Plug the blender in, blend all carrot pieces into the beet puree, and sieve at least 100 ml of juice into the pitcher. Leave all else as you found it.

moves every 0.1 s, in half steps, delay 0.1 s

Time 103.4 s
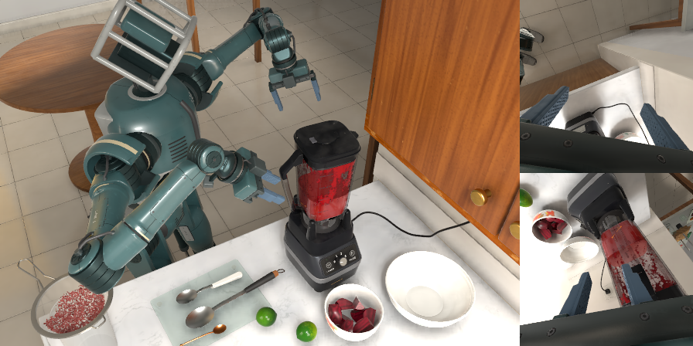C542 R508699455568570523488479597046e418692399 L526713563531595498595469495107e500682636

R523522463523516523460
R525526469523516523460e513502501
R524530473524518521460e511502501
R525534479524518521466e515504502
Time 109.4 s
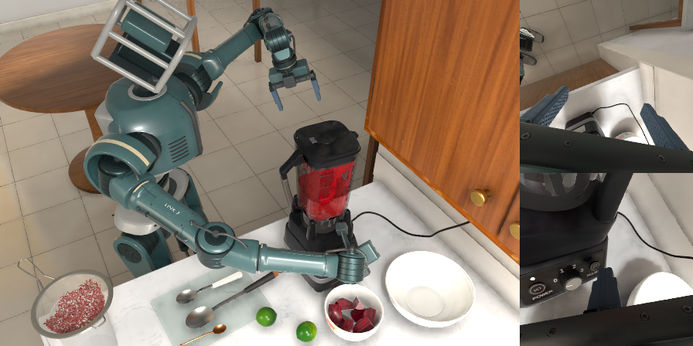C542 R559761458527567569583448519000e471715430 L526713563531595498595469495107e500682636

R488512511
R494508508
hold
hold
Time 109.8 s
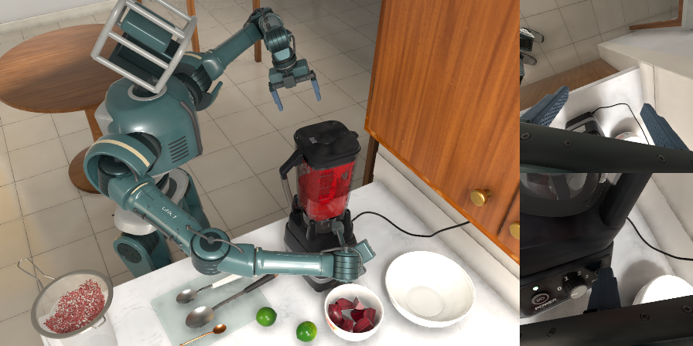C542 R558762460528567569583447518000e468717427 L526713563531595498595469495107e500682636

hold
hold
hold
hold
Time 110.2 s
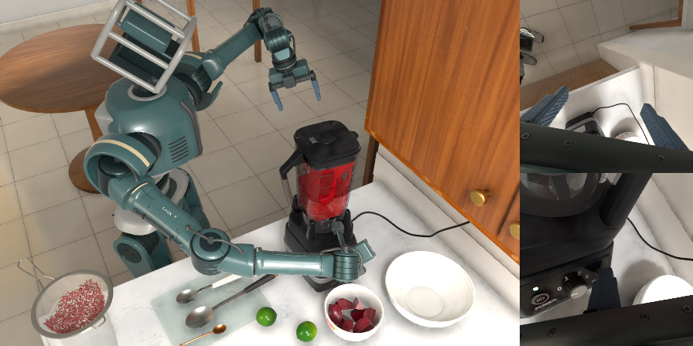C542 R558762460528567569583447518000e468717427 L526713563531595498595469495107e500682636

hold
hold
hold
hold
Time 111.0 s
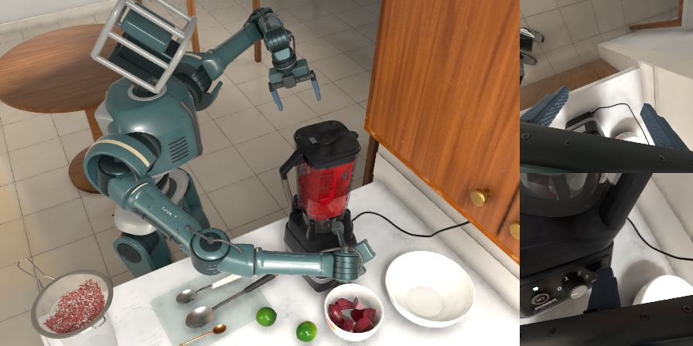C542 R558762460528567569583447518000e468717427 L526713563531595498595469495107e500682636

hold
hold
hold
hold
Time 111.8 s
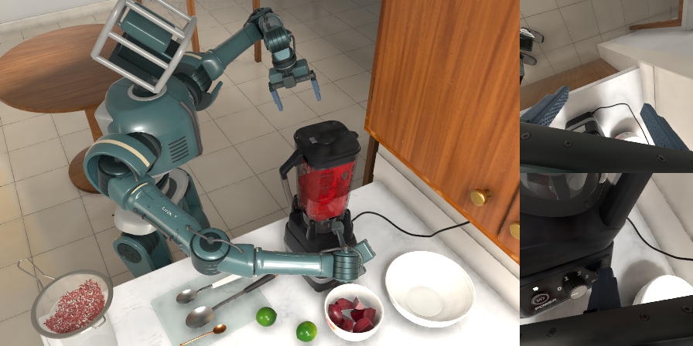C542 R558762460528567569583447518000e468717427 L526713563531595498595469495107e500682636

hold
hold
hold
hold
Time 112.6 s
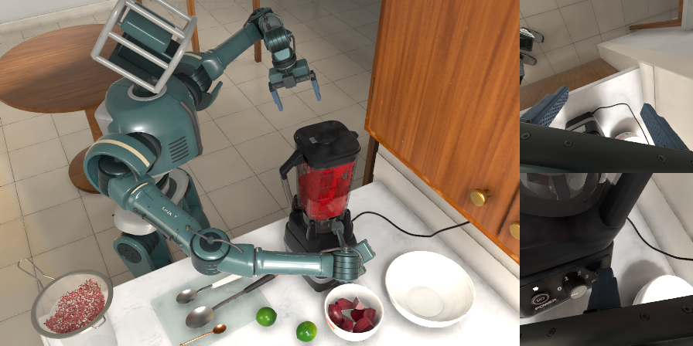C542 R558762460528567569583447518000e468717427 L526713563531595498595469495107e500682636

hold
hold
hold
hold
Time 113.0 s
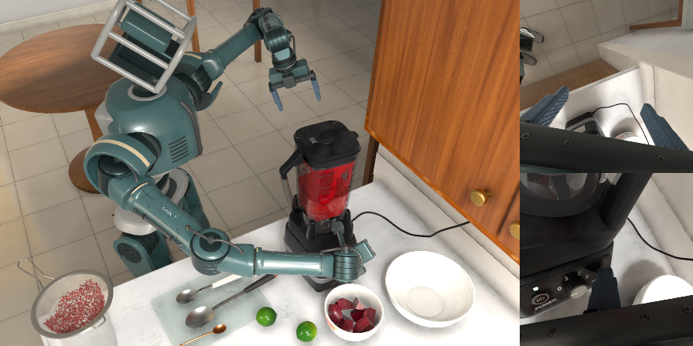C542 R558762460528567569583447518000e468717427 L526713563531595498595469495107e500682636

hold
hold
hold
hold
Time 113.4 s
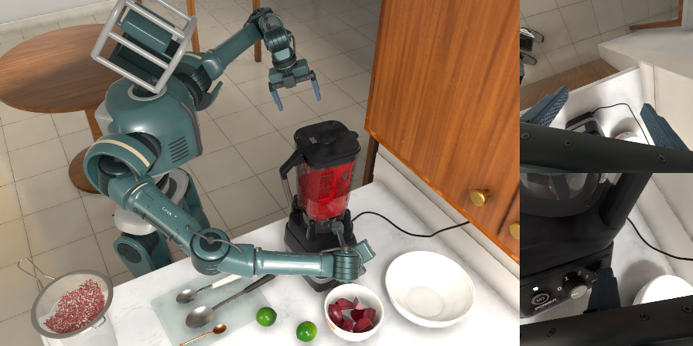C542 R558762460528567569583447518000e468717427 L526713563531595498595469495107e500682636

hold
hold
hold
hold
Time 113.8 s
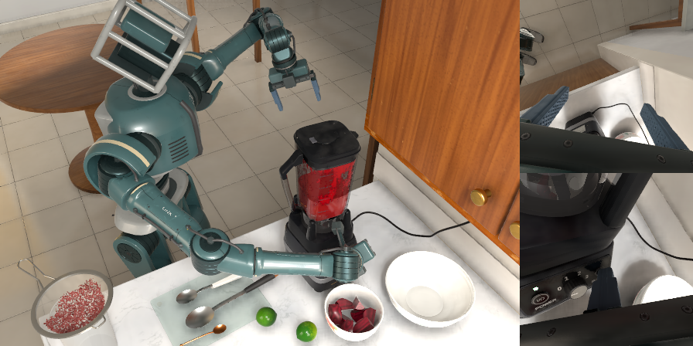C542 R558762460528567569583447518000e468717427 L526713563531595498595469495107e500682636

hold
hold
hold
hold
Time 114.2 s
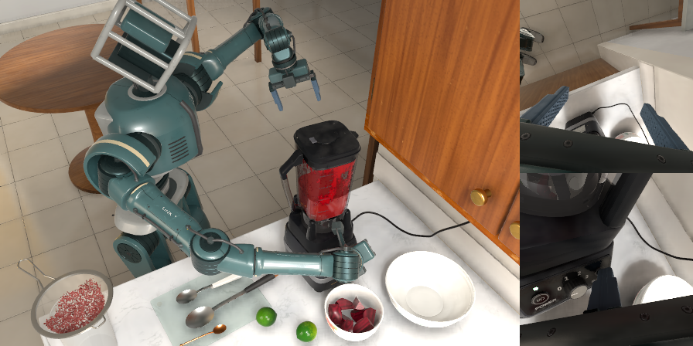C542 R558762460528567569583447518000e468717427 L526713563531595498595469495107e500682636

hold
hold
hold
hold
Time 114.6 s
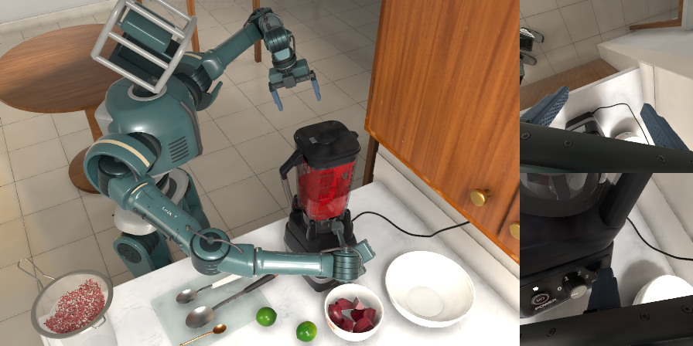C542 R558762460528567569583447518000e468717427 L526713563531595498595469495107e500682636

hold
hold
hold
hold
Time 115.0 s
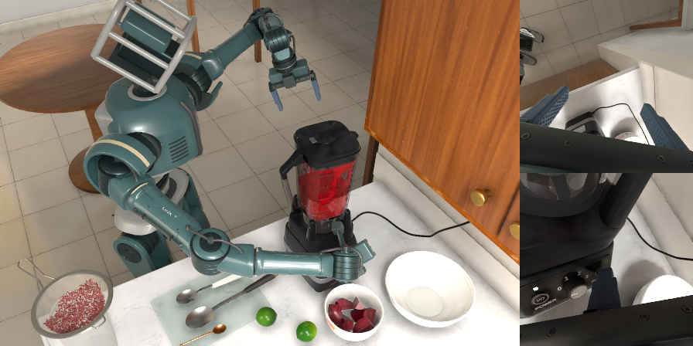C542 R558762460528567569583447518000e468717427 L526713563531595498595469495107e500682636

hold
hold
hold
hold
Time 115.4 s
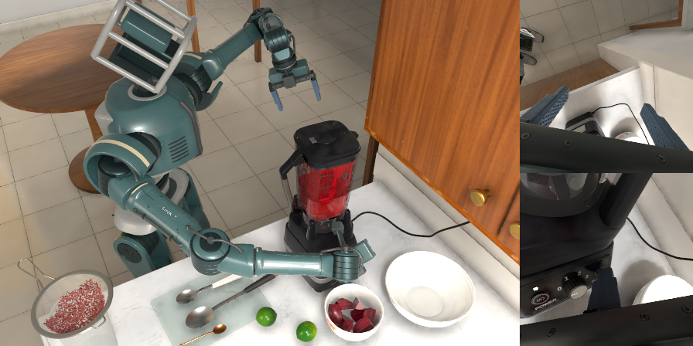C542 R558762460528567569583447518000e468717427 L526713563531595498595469495107e500682636

hold
hold
hold
hold
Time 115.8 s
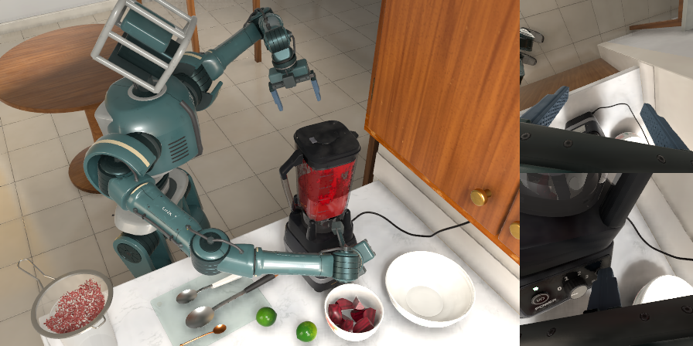C542 R558762460528567569583447518000e468717427 L526713563531595498595469495107e500682636

hold
hold
hold
hold
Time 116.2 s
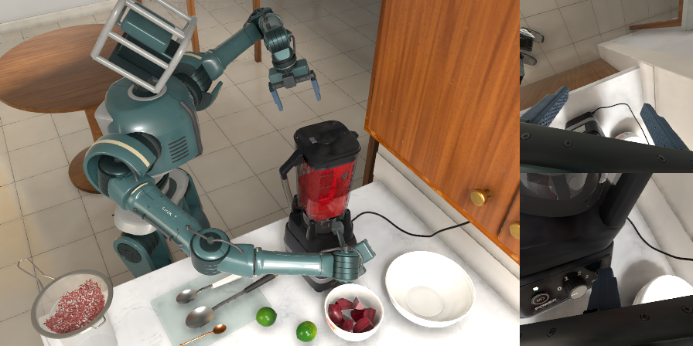C542 R558762460528567569583447518000e468717427 L526713563531595498595469495107e500682636

hold
hold
hold
hold
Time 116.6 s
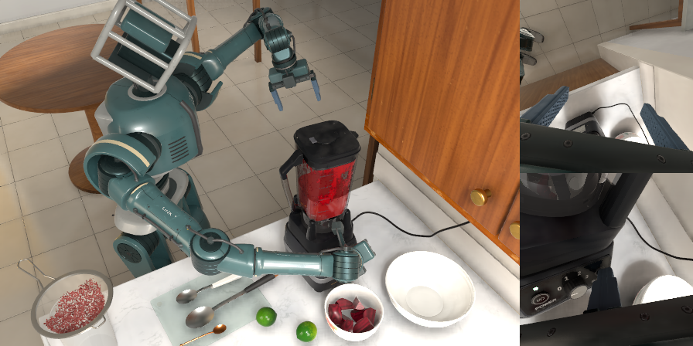C542 R558762460528567569583447518000e468717427 L526713563531595498595469495107e500682636

hold
hold
hold
hold
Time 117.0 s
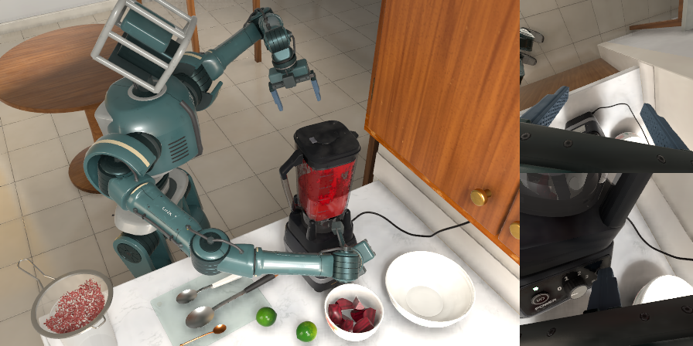C542 R558762460528567569583447518000e468717427 L526713563531595498595469495107e500682636

hold
hold
hold
hold
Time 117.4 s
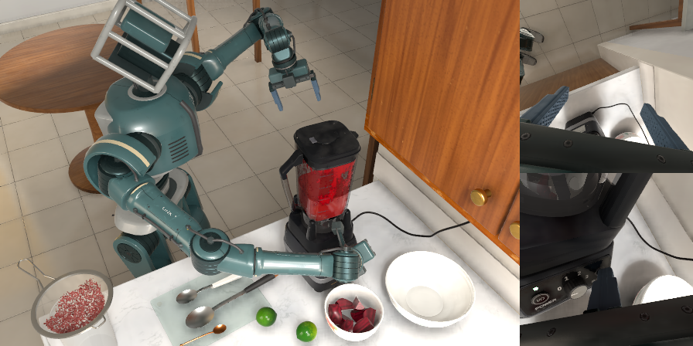C542 R558762460528567569583447518000e468717427 L526713563531595498595469495107e500682636

hold
hold
hold
hold
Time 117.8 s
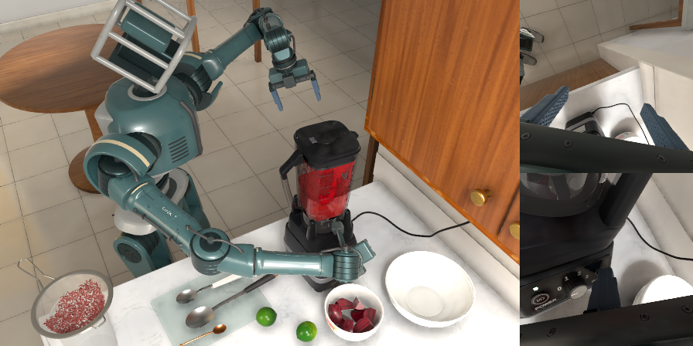C542 R558762460528567569583447518000e468717427 L526713563531595498595469495107e500682636

hold
hold
hold
hold
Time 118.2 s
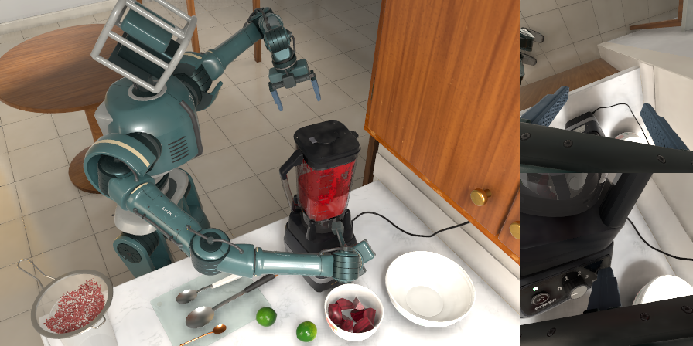C542 R558762460528567569583447518000e468717427 L526713563531595498595469495107e500682636

hold
hold
hold
hold
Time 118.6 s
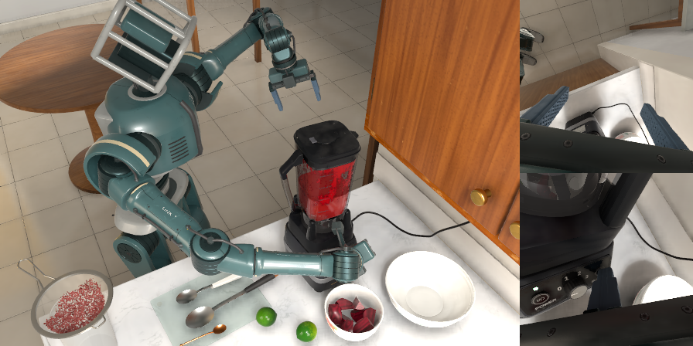C542 R558762460528567569583447518000e468717427 L526713563531595498595469495107e500682636

hold
hold
hold
hold
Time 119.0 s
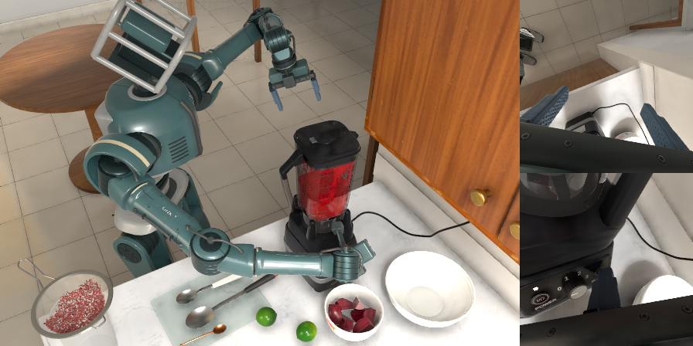C542 R558762460528567569583447518000e468717427 L526713563531595498595469495107e500682636

hold
hold
hold
hold
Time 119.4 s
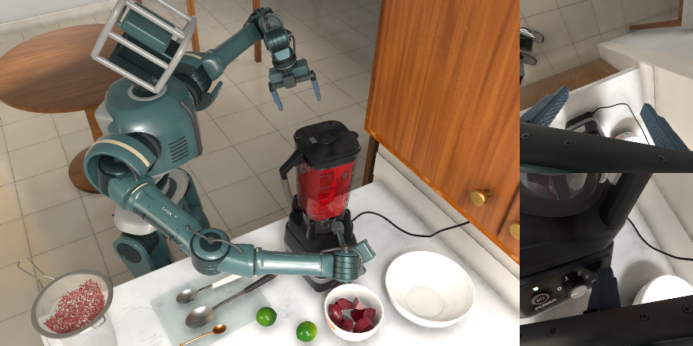C542 R558762460528567569583447518000e468717427 L526713563531595498595469495107e500682636

hold
hold
hold
hold
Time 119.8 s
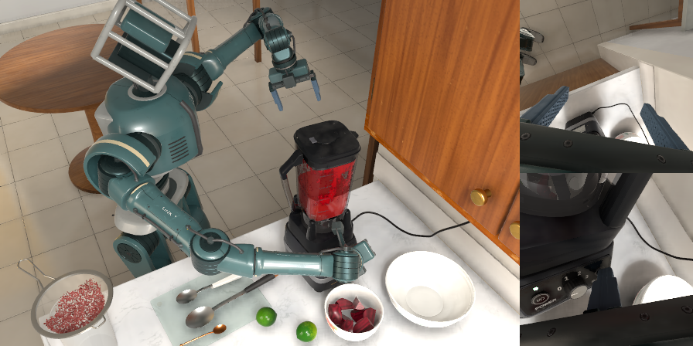C542 R558762460528567569583447518000e468717427 L526713563531595498595469495107e500682636

hold
hold
hold
hold
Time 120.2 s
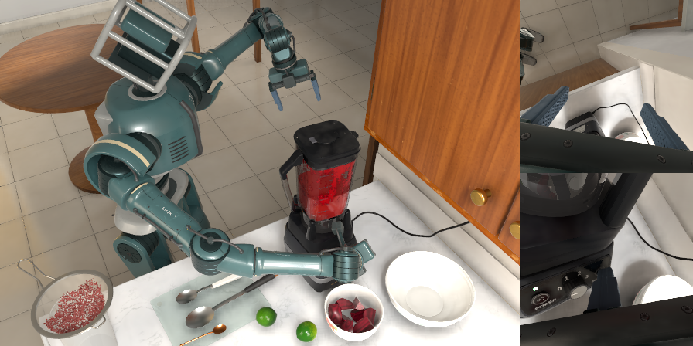C542 R558762460528567569583447518000e468717427 L526713563531595498595469495107e500682636

hold
hold
hold
hold
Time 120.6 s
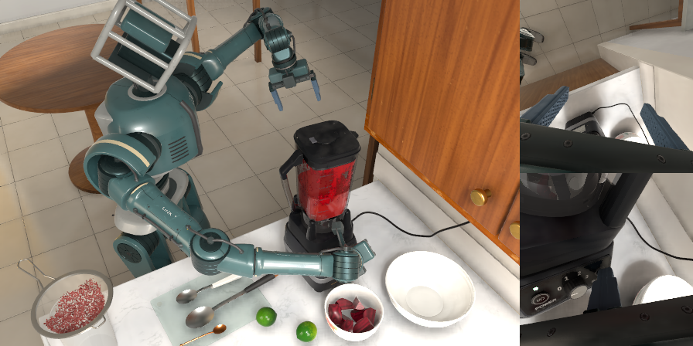C542 R558762460528567569583447518000e468717427 L526713563531595498595469495107e500682636

hold
hold
hold
hold
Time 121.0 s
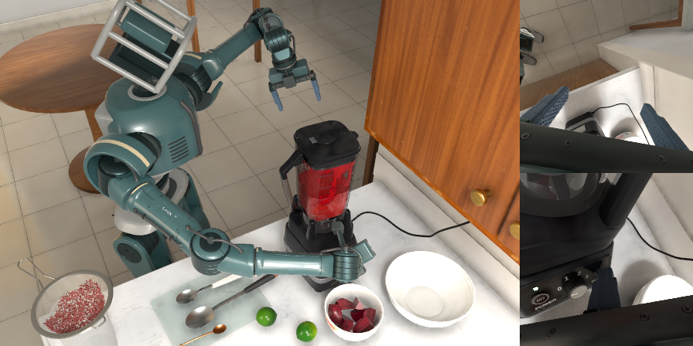C542 R558762460528567569583447518000e468717427 L526713563531595498595469495107e500682636

hold
hold
hold
hold
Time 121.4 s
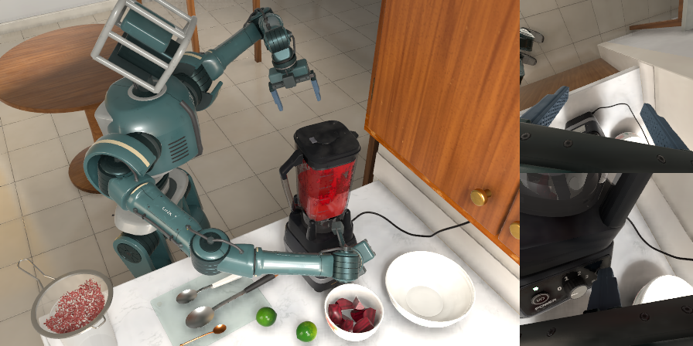C542 R558762460528567569583447518000e468717427 L526713563531595498595469495107e500682636

hold
hold
hold
hold
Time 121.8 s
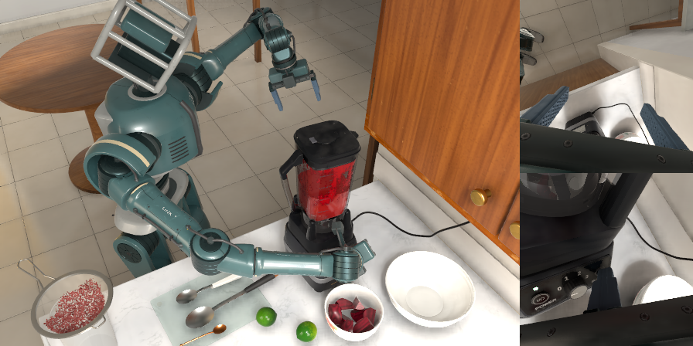C542 R558762460528567569583447518000e468717427 L526713563531595498595469495107e500682636

hold
hold
hold
hold
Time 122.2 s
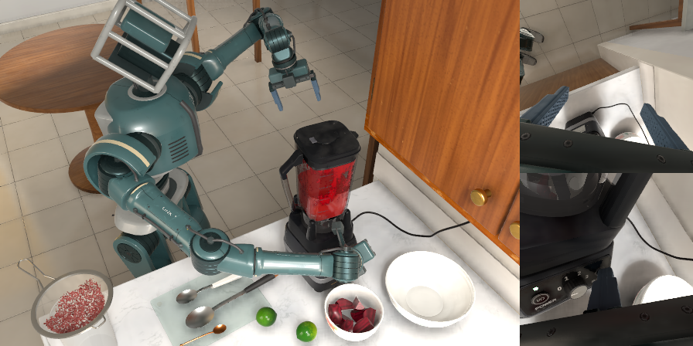C542 R558762460528567569583447518000e468717427 L526713563531595498595469495107e500682636

hold
hold
hold
hold
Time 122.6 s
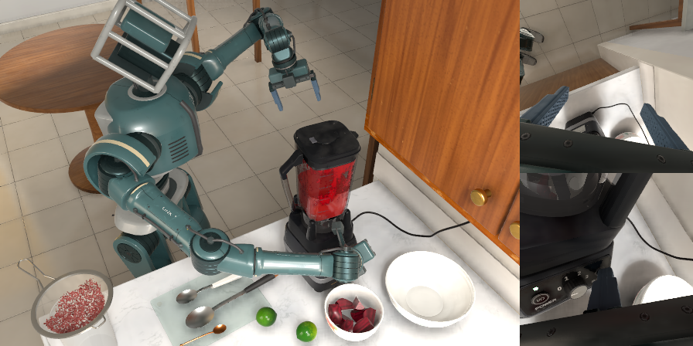C542 R558762460528567569583447518000e468717427 L526713563531595498595469495107e500682636

hold
hold
hold
hold
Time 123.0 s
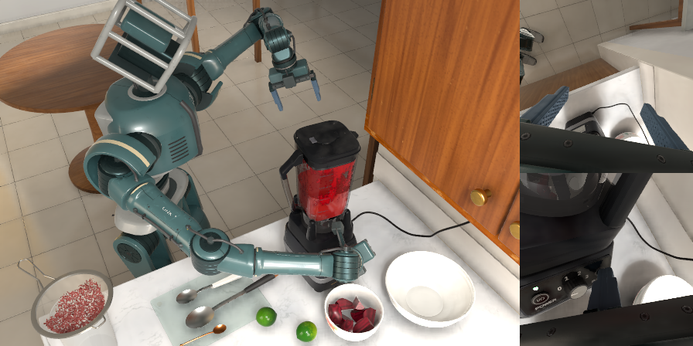C542 R558762460528567569583447518000e468717427 L526713563531595498595469495107e500682636

hold
hold
hold
hold
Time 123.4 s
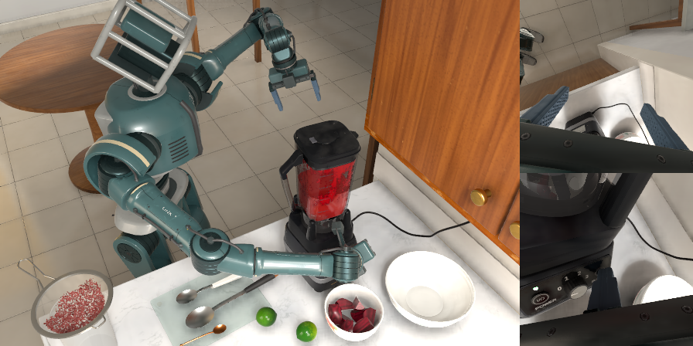C542 R558762460528567569583447518000e468717427 L526713563531595498595469495107e500682636

hold
hold
hold
hold
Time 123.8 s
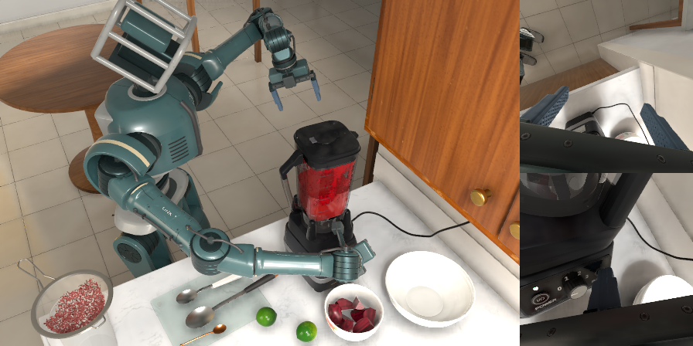C542 R558762460528567569583447518000e468717427 L526713563531595498595469495107e500682636

hold
hold
hold
hold
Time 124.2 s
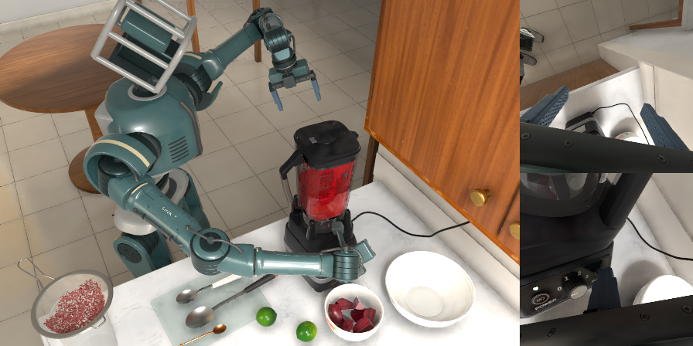C542 R558762460528567569583447518000e468717427 L526713563531595498595469495107e500682636

hold
hold
hold
hold
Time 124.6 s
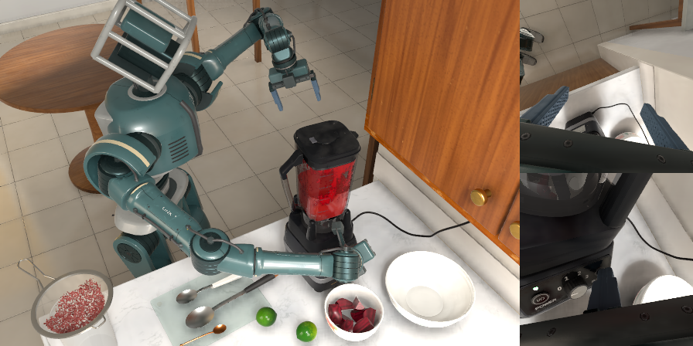C542 R558762460528567569583447518000e468717427 L526713563531595498595469495107e500682636

hold
hold
hold
hold
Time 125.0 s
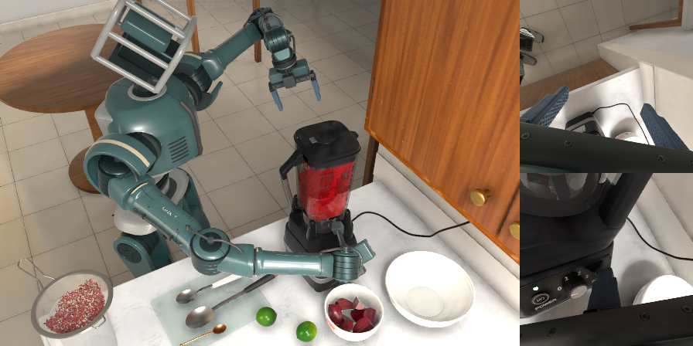C542 R558762460528567569583447518000e468717427 L526713563531595498595469495107e500682636

hold
hold
hold
hold
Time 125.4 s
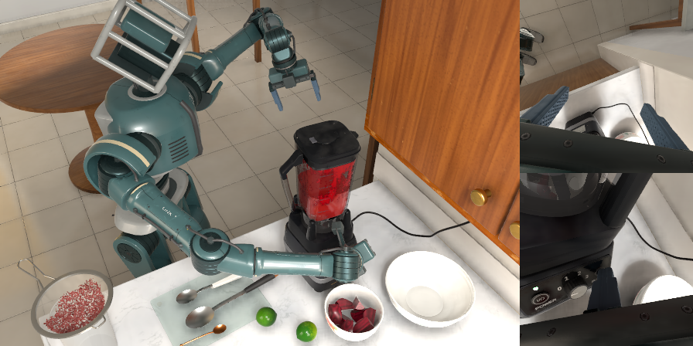C542 R558762460528567569583447518000e468717427 L526713563531595498595469495107e500682636

hold
hold
hold
hold
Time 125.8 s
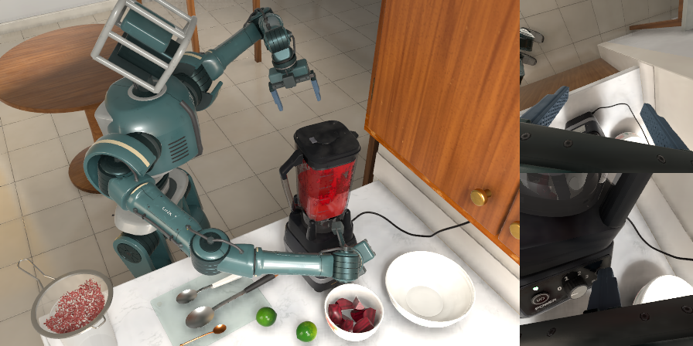C542 R558762460528567569583447518000e468717427 L526713563531595498595469495107e500682636

hold
hold
hold
hold
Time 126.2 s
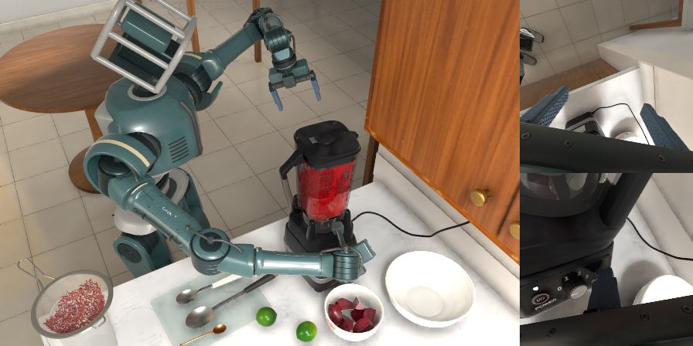C542 R558762460528567569583447518000e468717427 L526713563531595498595469495107e500682636

hold
hold
hold
hold
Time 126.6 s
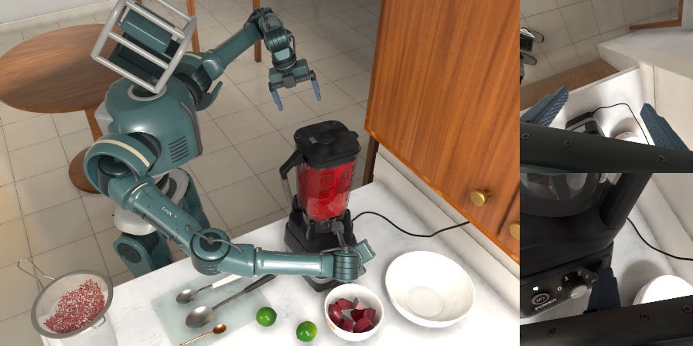C542 R558762460528567569583447518000e468717427 L526713563531595498595469495107e500682636

hold
hold
hold
hold
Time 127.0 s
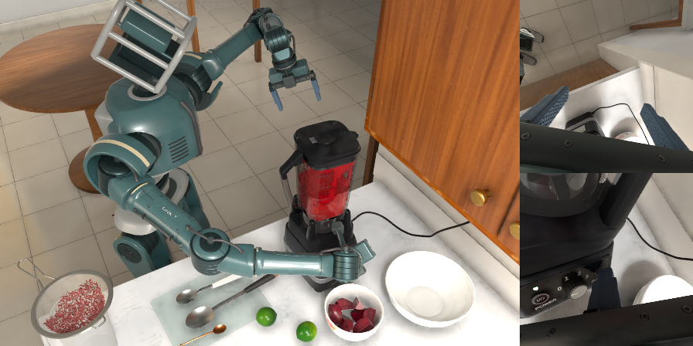C542 R558762460528567569583447518000e468717427 L526713563531595498595469495107e500682636

hold
hold
hold
hold
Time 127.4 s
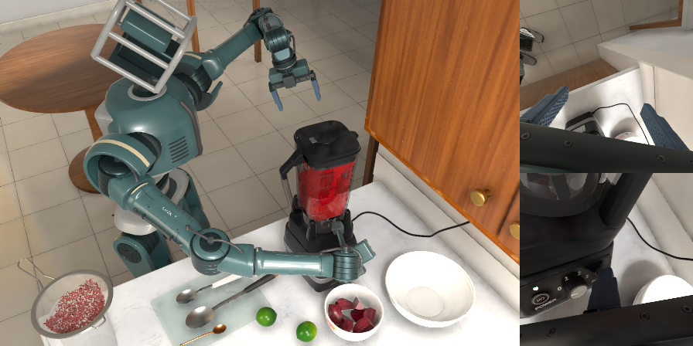C542 R558762460528567569583447518000e468717427 L526713563531595498595469495107e500682636

hold
hold
hold
hold
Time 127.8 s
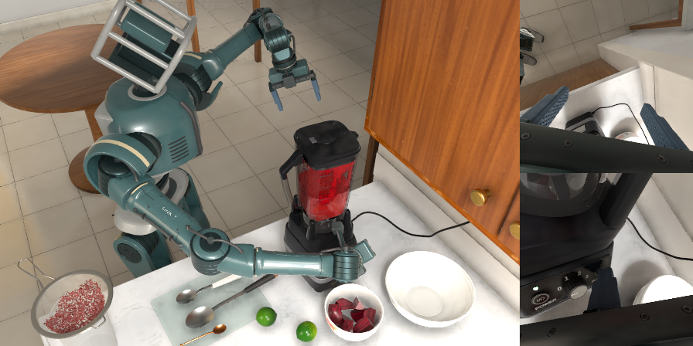C542 R558762460528567569583447518000e468717427 L526713563531595498595469495107e500682636

hold
hold
hold
hold
